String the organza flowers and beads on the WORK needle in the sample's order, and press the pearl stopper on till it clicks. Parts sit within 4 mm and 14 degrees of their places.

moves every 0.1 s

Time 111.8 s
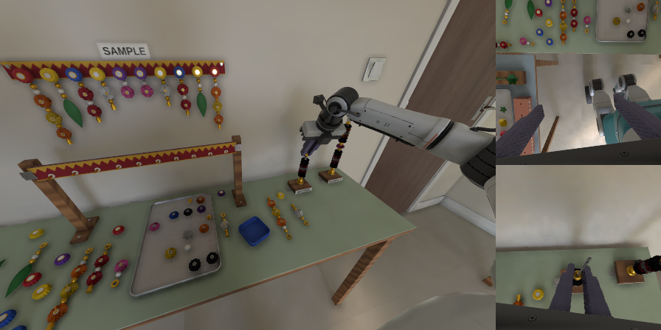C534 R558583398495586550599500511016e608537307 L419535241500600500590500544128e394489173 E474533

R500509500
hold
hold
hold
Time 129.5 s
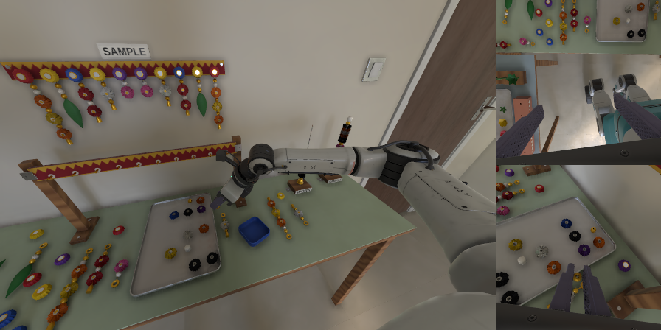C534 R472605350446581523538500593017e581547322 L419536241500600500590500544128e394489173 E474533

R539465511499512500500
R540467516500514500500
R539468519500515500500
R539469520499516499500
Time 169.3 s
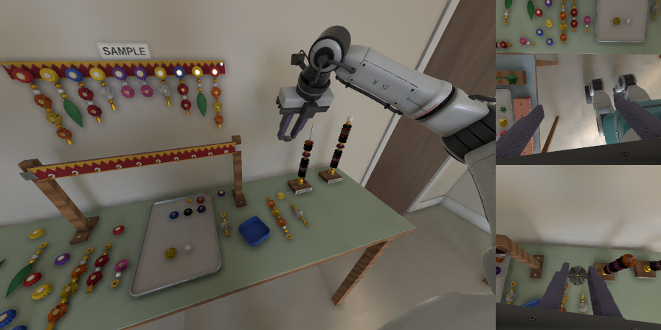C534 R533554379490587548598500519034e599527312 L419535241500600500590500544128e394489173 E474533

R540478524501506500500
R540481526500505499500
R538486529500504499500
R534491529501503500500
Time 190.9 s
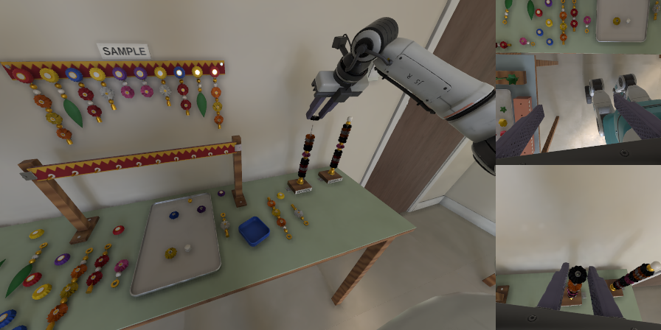C534 R558545398493577564599500510035e607530306 L419535241500600500590500544128e394490173 E474533

R499500499
hold
hold
hold
R501505500
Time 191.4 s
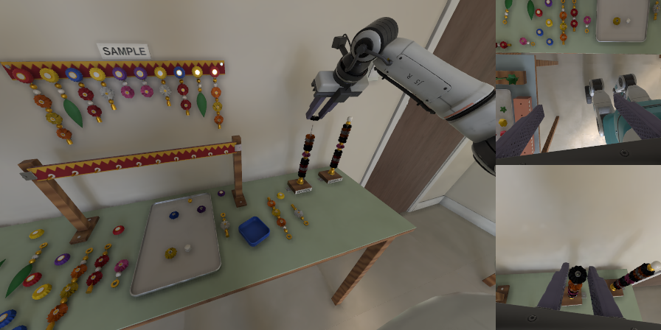C534 R558545398493577564599500510035e607530306 L419535241500600500590500544128e394490173 E474533

R501510500
R500513500
R500514499
R500517499e505503496
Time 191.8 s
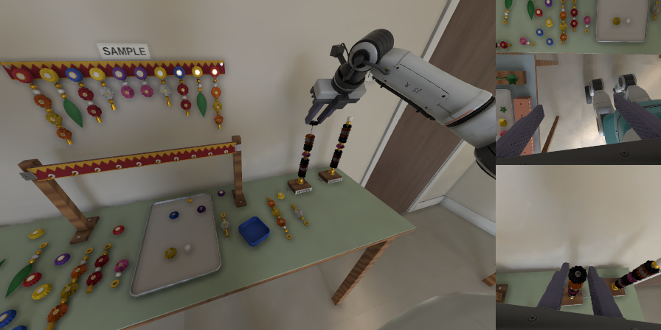C534 R558550397493576564599500510035e609532305 L419535241500600500590500544128e394490173 E474533

R500521500e505504496
R500520500e504505497
R500516500499500500506e503503497
R500509500
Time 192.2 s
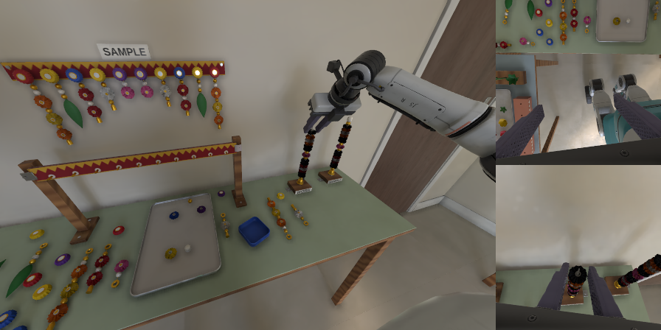C534 R558558397494577564599500510035e611533303 L419536241500600500590500544128e394490173 E474533

hold
hold
hold
hold
R500499491
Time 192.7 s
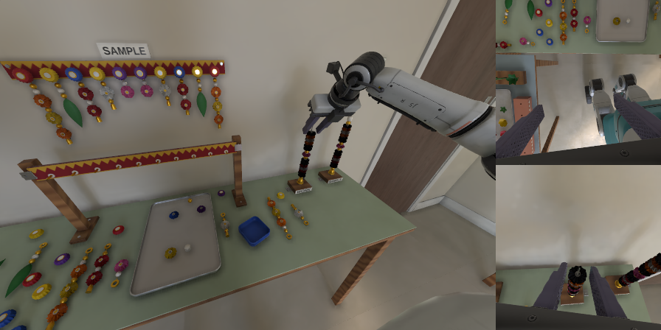C534 R558559398493577564599500510041e611533303 L419535241500600500590500544128e394489173 E474533

R501499480500500500483
R501499466
R496502456500499500500
R483510457500498500500
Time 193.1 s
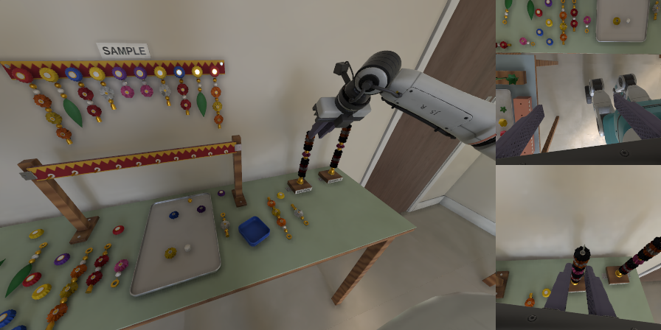C534 R558559384493576564599500511024e617535297 L419535241500600500590500544128e394489173 E474533

R469519463500496500500
R461524470499496500500
R457525475499496500500
R455525479499495500500
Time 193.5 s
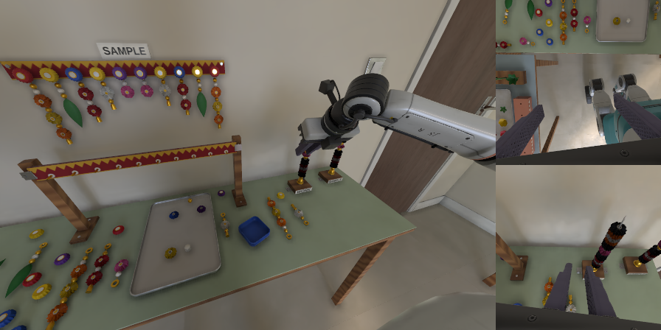C534 R542568370490576564599500516024e616536299 L419535241500600500590500544128e394489173 E474533

R454526482499495500500e481497521
R453526485499495500500e476496524
R452524487500495500500
R452524490500496500500
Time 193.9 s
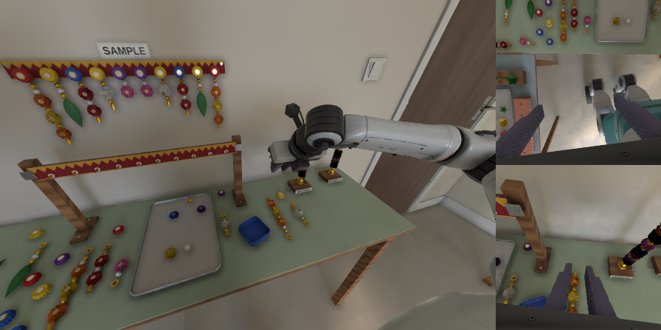C534 R521579362486577563597499523024e605535309 L419535241500600500590500544128e394489173 E474533

R451524493500496501500
R451524497500495501500
R451523499500495500500
R450522501500496500500
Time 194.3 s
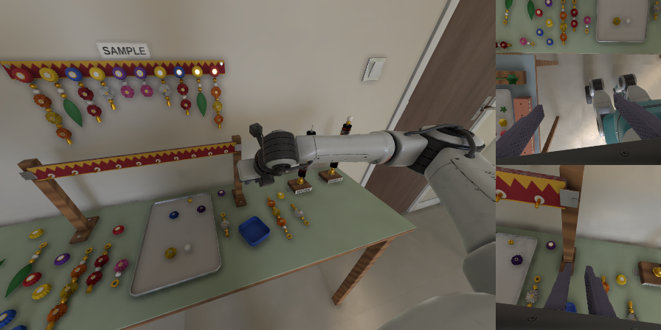C534 R499590360482577562596500529024e587538320 L419535241500600500590500544128e394489173 E474533

R450522503500496500500
R450522505500496501500
R450521508500496501500
R451521510500496500500
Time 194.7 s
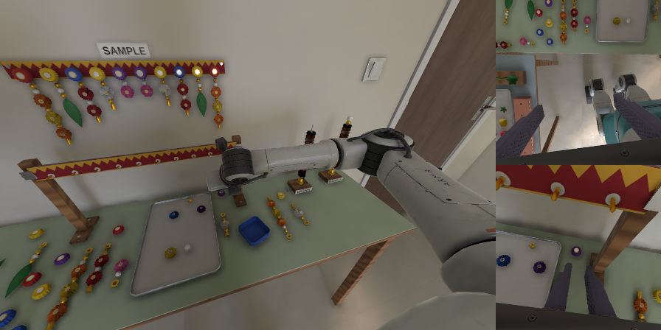C534 R477600363478577560594500534024e566542326 L419535241500600500590500544128e394489173 E474533

R451520511500496500500
R451520513500496501500
R451519515501496501500
R452519515501496501500
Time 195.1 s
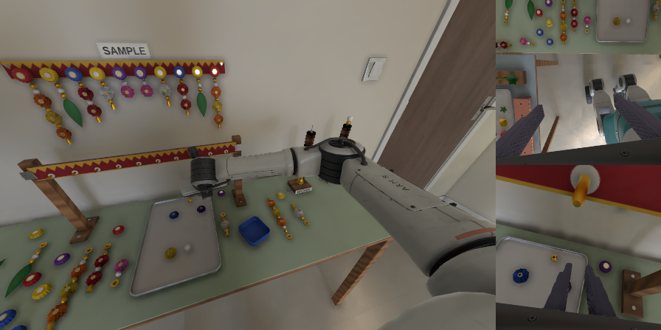C534 R455609368475577559592500539024e546547326 L419535241500600500590500544128e394489173 E474533

R455517514500496501500
R466513512500497500500
R479507508501498500500
R491503504
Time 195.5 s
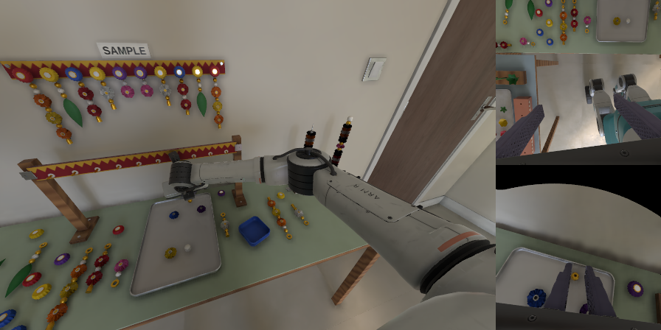C534 R439615372473577558590499543024e531551322 L419535241500600500590500544128e394489173 E474533

R498500502
hold
hold
hold
R500500501
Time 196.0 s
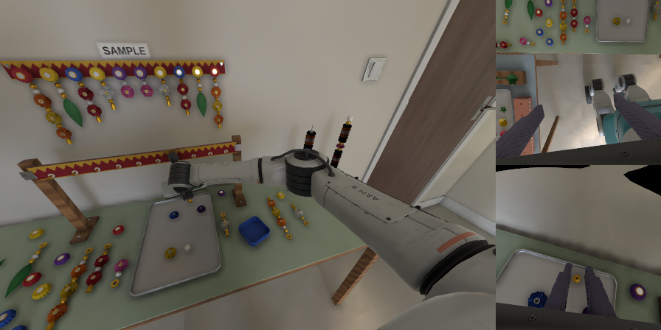C534 R438615373472577558590500544024e530551321 L419535241500600500590500544128e394489173 E474533

R500500502
hold
hold
hold
R500508499
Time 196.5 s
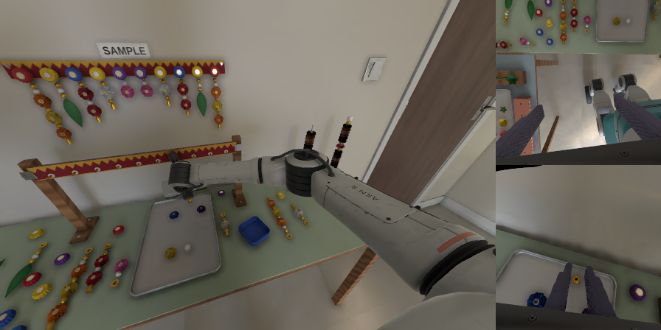C534 R438615373472577558590500544024e530551321 L419535241500600500590500544128e394489173 E474533

R500516499
R500519500
R500516500
R500509500
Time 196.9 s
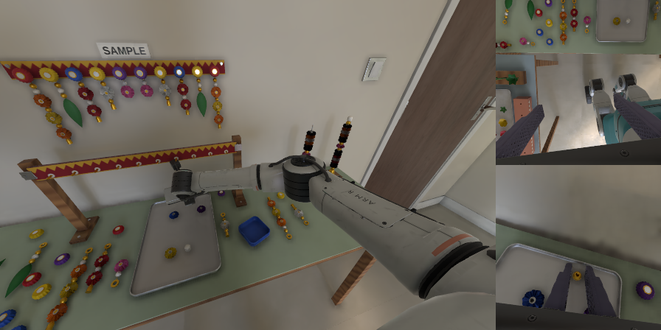C534 R438622373472577558590500543024e529555320 L419535241500600500590500544128e394489173 E474533

hold
hold
R500500499500500500497
hold
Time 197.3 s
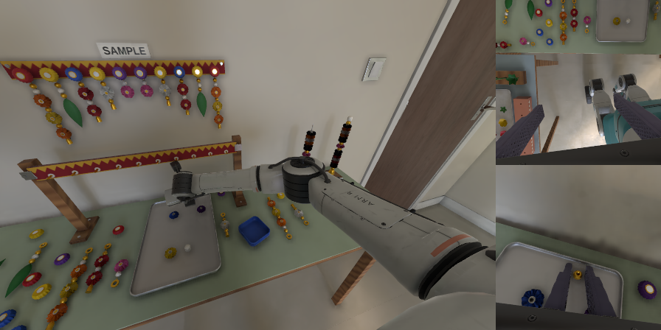C534 R438623373472577558590500543024e529555320 L419535241500600500590500544128e394489173 E474533

R500501500
hold
hold
R500500500500500500497
